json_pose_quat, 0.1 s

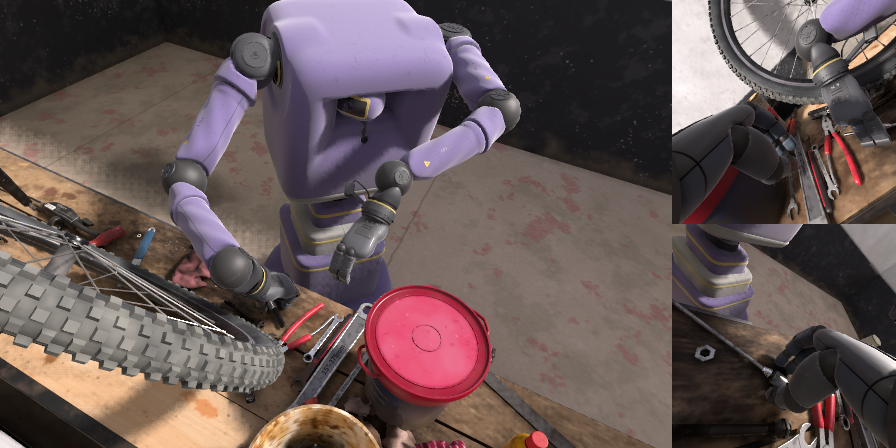R 511 -319 17, 1 -11 -99, -19 98 -11, 29, tips 17 18 106, 26 63 106, 7 63 106. L 565 -191 142, 22 -23 -95, -65 69 -32, 7, tips 17 -26 106, 26 -49 107, 7 -49 107. Camera 1004 -402 757, -65 27 -71, 32 94 7
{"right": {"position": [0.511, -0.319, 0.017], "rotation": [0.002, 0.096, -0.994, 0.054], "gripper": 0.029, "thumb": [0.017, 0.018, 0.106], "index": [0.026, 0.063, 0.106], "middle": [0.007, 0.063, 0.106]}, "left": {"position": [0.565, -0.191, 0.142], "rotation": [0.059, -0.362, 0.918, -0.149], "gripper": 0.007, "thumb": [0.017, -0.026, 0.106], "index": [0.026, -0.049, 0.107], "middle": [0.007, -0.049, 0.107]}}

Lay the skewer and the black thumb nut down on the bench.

{"right": {"position": [0.512, -0.319, 0.016], "gripper": 0.030, "thumb": [0.017, 0.019, 0.106], "index": [0.026, 0.062, 0.106], "middle": [0.007, 0.066, 0.107]}, "left": {"position": [0.564, -0.191, 0.141], "gripper": 0.000, "thumb": [0.016, -0.036, 0.103], "index": [0.026, -0.043, 0.104], "middle": [0.007, -0.046, 0.105]}}
